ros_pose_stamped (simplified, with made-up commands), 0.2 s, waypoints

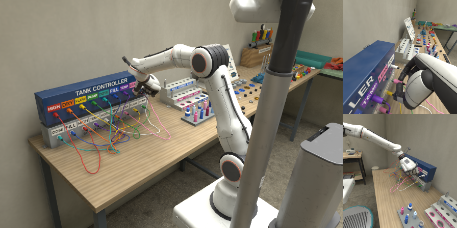R 805 -108 163, 50 6 -86, 10 -99 -1, 0, tips 24 53 154, 26 80 156, 9 64 89, -15 61 79, -31 59 72. Base. Camera -295 652 746, 66 -60 -46, -65 -76 6
pose: {position: {x: 0.8047, y: -0.1076, z: 0.1626}, orientation: {x: -0.964, y: -0.049, z: -0.261, w: 0.016}}
gripper: {position: 0.0000}
thumb: {thumb_x: 0.0243, thumb_y: 0.0525, thumb_z: 0.1536}
index: {index_x: 0.0259, index_y: 0.0799, index_z: 0.1561}
middle: {middle_x: 0.0094, middle_y: 0.0641, middle_z: 0.0891}
ring: {ring_x: -0.0146, ring_y: 0.0609, ring_z: 0.0794}
little: {little_x: -0.0313, little_y: 0.0595, little_z: 0.0720}
base: {forward: 0.0000, left: 0.0000, turn_left: 0.000}

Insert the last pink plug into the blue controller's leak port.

pose: {position: {x: 0.8136, y: -0.1067, z: 0.1616}, orientation: {x: -0.963, y: -0.050, z: -0.264, w: 0.018}}
thumb: {thumb_x: 0.0262, thumb_y: 0.0644, thumb_z: 0.1483}
index: {index_x: 0.0279, index_y: 0.0681, index_z: 0.1500}
middle: {middle_x: 0.0094, middle_y: 0.0641, middle_z: 0.0895}
ring: {ring_x: -0.0150, ring_y: 0.0614, ring_z: 0.0791}
little: {little_x: -0.0302, little_y: 0.0588, little_z: 0.0728}
base: {forward: 0.0002, left: 0.0001, turn_left: 0.000}
